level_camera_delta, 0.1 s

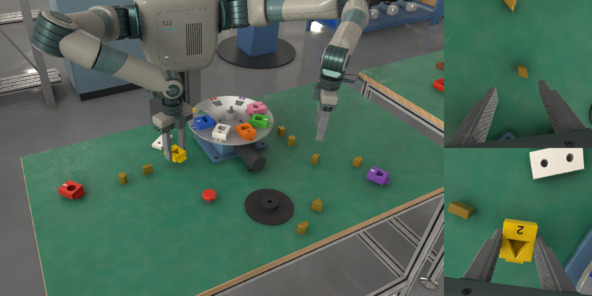R -140 846 1063, 0 100 0, 70 0 71, 48. L 339 765 1094, -1 100 1, -12 1 -99, 66. Base. Camera 1717, 1 61 79, 100 -2 0

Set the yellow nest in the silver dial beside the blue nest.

R507436514500495500490 L564517453498521499500 B500500500
